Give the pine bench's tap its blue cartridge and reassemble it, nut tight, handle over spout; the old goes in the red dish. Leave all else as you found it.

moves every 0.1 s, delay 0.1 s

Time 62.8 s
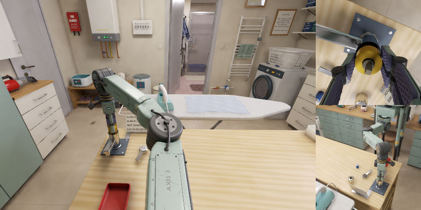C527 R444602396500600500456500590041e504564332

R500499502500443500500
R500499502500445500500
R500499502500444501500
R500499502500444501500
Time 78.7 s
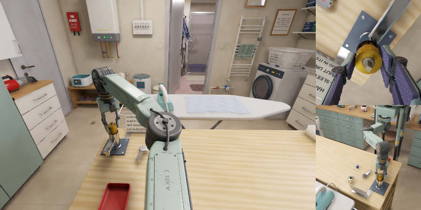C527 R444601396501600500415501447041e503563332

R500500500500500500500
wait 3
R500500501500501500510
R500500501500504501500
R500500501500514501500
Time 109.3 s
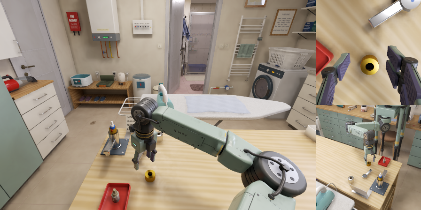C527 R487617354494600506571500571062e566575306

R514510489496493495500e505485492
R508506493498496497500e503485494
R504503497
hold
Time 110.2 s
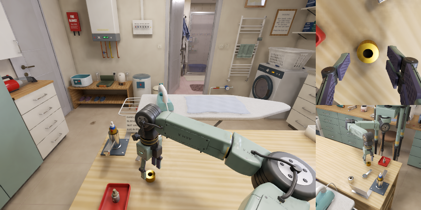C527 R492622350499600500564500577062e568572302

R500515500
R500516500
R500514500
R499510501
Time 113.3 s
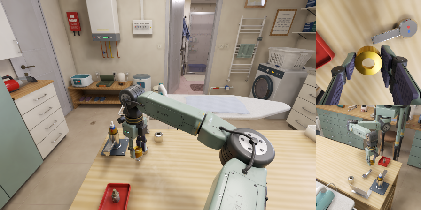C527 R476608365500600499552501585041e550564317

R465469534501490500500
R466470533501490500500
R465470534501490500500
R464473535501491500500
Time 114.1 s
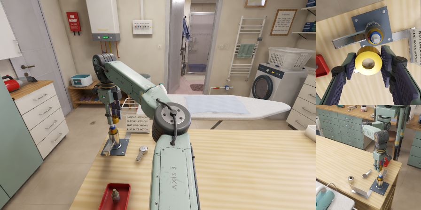C527 R448587392500600499528501596041e506554329

R494522507
R500524503
R501520501
R500515500
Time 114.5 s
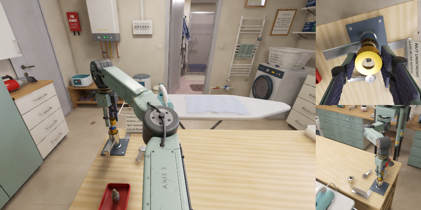C527 R444595396500600500526500597041e502558330

R500509500
R501503500
hold
hold
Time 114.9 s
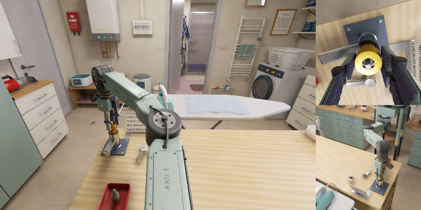C527 R444599396500600500526500597041e503560331

hold
R500500500
R500501500
R500503500
R500504500
R500504500
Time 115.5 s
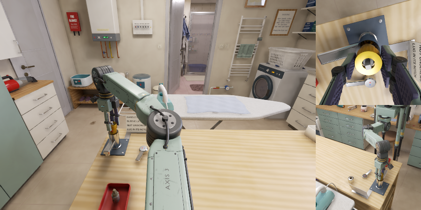C527 R444600396500600500526500597041e504560331

R500504500
R500503500
hold
hold
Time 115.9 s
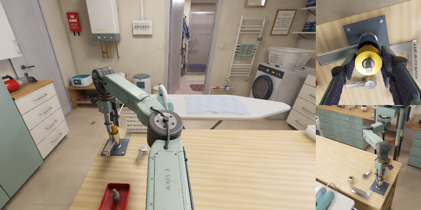C527 R444601396500600500526500597041e504561331

R500501501500509500500
R500501501500521500500
R500501501500537500500
R500501501500548500500
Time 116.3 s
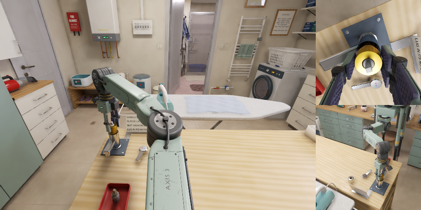C527 R444601396500600500544500590041e504561331

R500501500500554500500
R500501500500556500500
R500501500500556500500
R500501500500556500500
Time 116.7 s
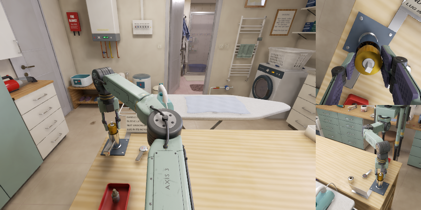C527 R444601396500600500594500535041e504560331

R500501500500555500500e500501500
R500501500500555500500
R500501500500556500500
R499501500500556500500
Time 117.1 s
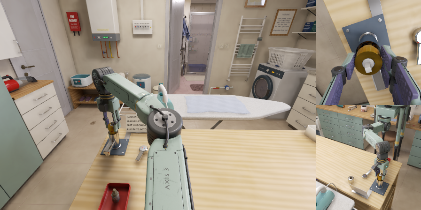C527 R444601396500600500591500458041e504559331

R499501500500555500500
R499501500500555500500
R499501500500555500500
R499501500500555500500
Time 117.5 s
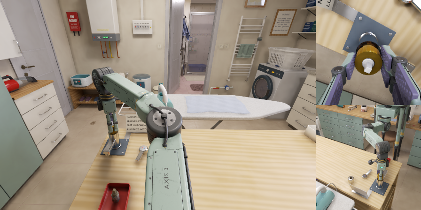C527 R444601396500600500534500406041e504558331

R499501501500555500500
R499501501500552500500
R499501501500534500500
hold
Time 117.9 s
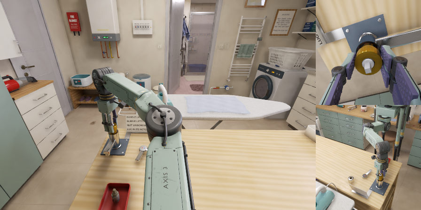C527 R444601396500600500462500407041e504557330

hold
hold
R500500500500500500500
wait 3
R499501501500499500510
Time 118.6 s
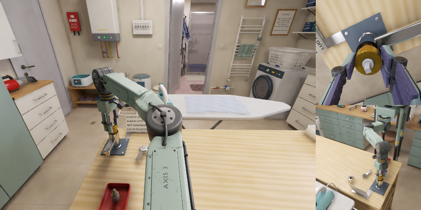C527 R444601395500600500457500410041e504556330

R499501501500496500500
R499501501500485500500
R500500500500473500500
R500500500500460501500
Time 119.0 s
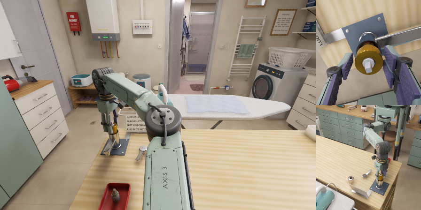C527 R444602396500600500470500405052e504557330

R500500500500451500500
R500500500500446500500
R500500500500445500500
R500500500500445500500
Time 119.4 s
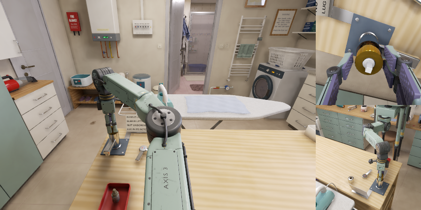C527 R444602396500600500538500407052e504558330

R500500500500445500500
R500500500500444500500
R500500500500445500500
R500500500500446500500
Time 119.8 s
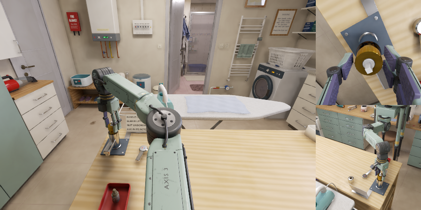C527 R444601396500600500592500461052e504559331

R500500500500445500500
R500500500500445500500
R500500500500445500500
R500500500500444500500
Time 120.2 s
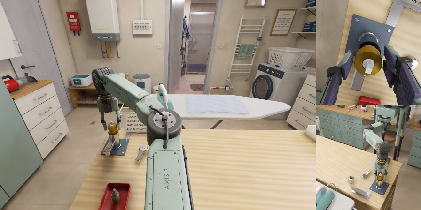C527 R444601396500600500593500537052e504560331

R500500500500446500500
R500500500500446500500
R500500500500445500500
R500500500500444500500
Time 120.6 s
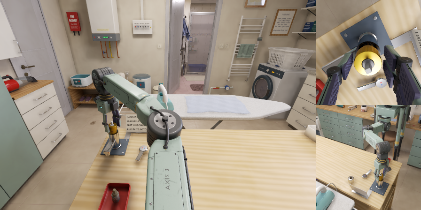C527 R444601396500600500541500591052e504561331

R500500500500445500500
R500500500500446500500
R500500500500445500500
R500500500500445500500
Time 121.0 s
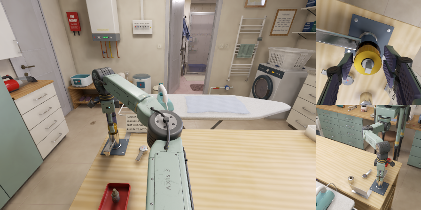C527 R444601396500600500464500593052e504562332

R500500500500446500500
R500500500500445500500
R500500500500445500500
R500500500500445500500
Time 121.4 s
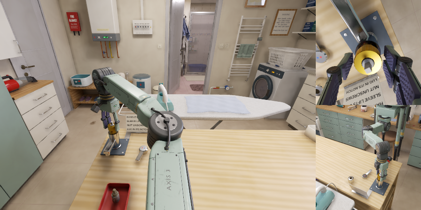C527 R444601396500600500409500541052e504562332

R500500500500445500500
R500500500500445500500
R500500500500450500500
R500501500500468500500
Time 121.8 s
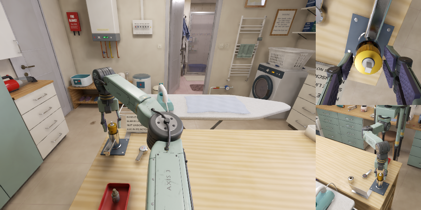C527 R444601396499600500406499466052e504563332

R500501500500486500500
hold
hold
R500500500500501500460
R500500500500504500460
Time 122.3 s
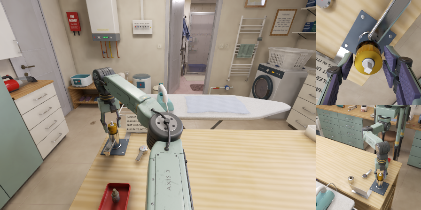C527 R444602396499600500415499447052e504563332

R500500500500514500460
R500500500500526500460
R500500500500540500460
R500500500500550500490
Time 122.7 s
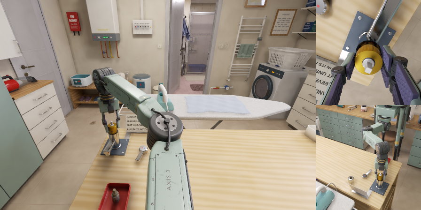C527 R444602396499600500407499464042e504563332

R499500500500554500490
R499500500500555500490
R499500500500555500500e498500501
R499500500500556500500
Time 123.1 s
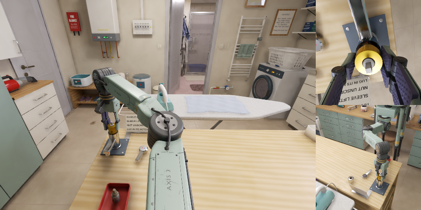C527 R444602396500600500406500535041e504562332

R499500500500555500500
R499500500500555500500
R499500501500556500500
R499500501500555500500
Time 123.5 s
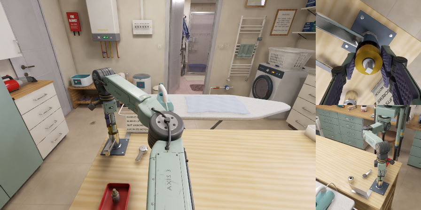C527 R444602396500600500459500591041e505562332

R499500501500554500500
R499500501500555500500
R499500501500555500500
R499500501500556500500
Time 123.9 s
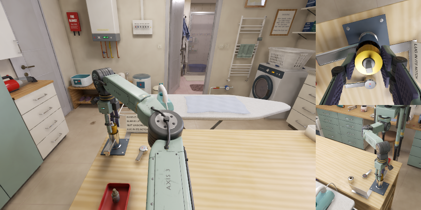C527 R444602396501600500534500594041e505561331

R499500502500554500500
R499500502500555500500
R499500502501555500500
R499500502501556500500e501501499
